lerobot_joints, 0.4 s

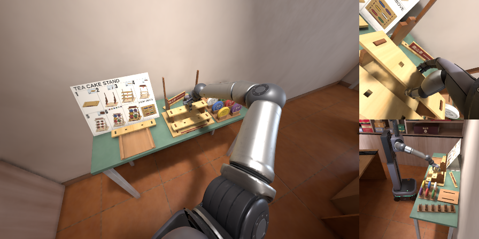R joints 146 61 4 83 107 27 -158, 530 -462 107, -1 2 -100, 96 -27 -1, 53, tips 13 6 105, 20 71 105, 5 71 105, -8 35 47. Torso joints 737. Base. Head -39 47. Camera 113 -54 610, 53 -43 -73, -63 -77 0
{"j1.pos": 145.9, "j2.pos": 61.4, "j3.pos": 4.1, "j4.pos": 83.3, "j5.pos": 107.2, "j6.pos": 27.4, "j7.pos": -158.4, "grip.pos": 66, "thumb_x.pos": 12.9, "thumb_y.pos": 5.6, "thumb_z.pos": 104.6, "index_x.pos": 19.9, "index_y.pos": 71.2, "index_z.pos": 105.2, "middle_x.pos": 5.5, "middle_y.pos": 71.3, "middle_z.pos": 105.2, "ring_x.pos": -8.1, "ring_y.pos": 35.2, "ring_z.pos": 47.3, "t1.pos": 737.0, "forward.pos": 0.0, "left.pos": 0.0, "turn_left.pos": 0.0, "pan.pos": -39.4, "tilt.pos": 46.6}

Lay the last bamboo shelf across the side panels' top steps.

{"j1.pos": 156.7, "j2.pos": 52.4, "j3.pos": -2.1, "j4.pos": 94.0, "j5.pos": 105.4, "j6.pos": 28.9, "j7.pos": -146.1, "grip.pos": 80, "thumb_x.pos": 12.9, "thumb_y.pos": 0.3, "thumb_z.pos": 104.6, "index_x.pos": 20.0, "index_y.pos": 77.3, "index_z.pos": 105.1, "middle_x.pos": 5.5, "middle_y.pos": 77.7, "middle_z.pos": 105.1, "ring_x.pos": -8.1, "ring_y.pos": 34.0, "ring_z.pos": 53.1, "t1.pos": 737.4, "forward.pos": -0.1, "left.pos": -0.1, "turn_left.pos": 0.0, "pan.pos": -39.4, "tilt.pos": 46.6}
